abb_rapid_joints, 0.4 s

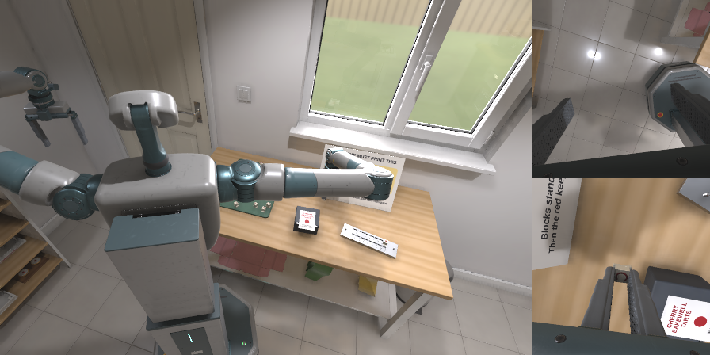R joints 95 101 -117 103 -96 68 -68, 338 -675 125, 1 0 -100, -95 32 -1, 18. L joints -18 123 24 112 120 -81 32, 475 439 457, 0 0 -100, 0 -100 0, 128. Torso joints 795. Base. Camera -543 -174 1112, 72 -16 -67, -18 -98 4
T_ROB_R: MoveAbsJ [95.0,100.7,-117.2,103.5,-96.2,68.0,-67.5], vmax, fine, tool0;
T_ROB_R: g_MoveTo 17.7;
T_ROB_L: MoveAbsJ [-17.8,122.6,23.9,112.3,119.9,-81.2,31.9], vmax, fine, tool0;
T_ROB_L: g_MoveTo 128.0;
Set_torso [795.0];
Set_base [0.0,0.0,0.0];

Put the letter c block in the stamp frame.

T_ROB_R: MoveAbsJ [94.1,109.8,-116.2,96.0,-94.0,67.7,-76.7], vmax, fine, tool0;
T_ROB_R: g_MoveTo 0.0;
T_ROB_L: MoveAbsJ [-18.0,122.6,23.9,112.3,119.8,-81.1,31.9], vmax, fine, tool0;
Set_base [0.0,-0.1,0.0];
